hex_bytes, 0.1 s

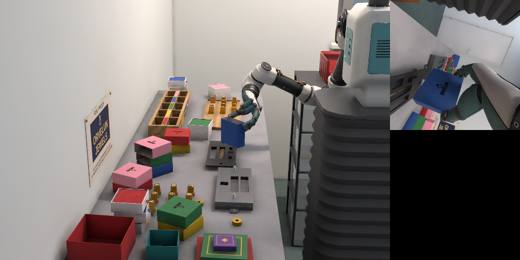R 146 598 1742, -73 42 -54, 59 -1 -80, 85, tips 16 -3 125, 24 97 125, 6 98 125, -10 42 56, -22 42 51. Base. Camera 738, 0 34 94, 100 0 0

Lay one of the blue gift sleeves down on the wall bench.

8018017F88008008004388008008008008008008008008008008008008008008007E576A821
